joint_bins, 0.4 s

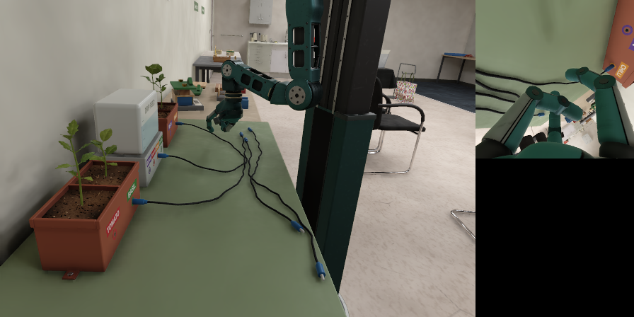R joints 56 -16 122 3 -111 20, 213 -237 66, 15 -54 -83, 20 -80 56, 40, tips 0 30 106, 24 14 153, -24 14 153. Torso joints 812. Base. Camera 569 896 434, -33 -87 -37, -94 34 5

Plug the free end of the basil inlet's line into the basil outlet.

194 166 94 125 124 102 69 128 128 128 128 128 128 128 128 128 128 128 128 128
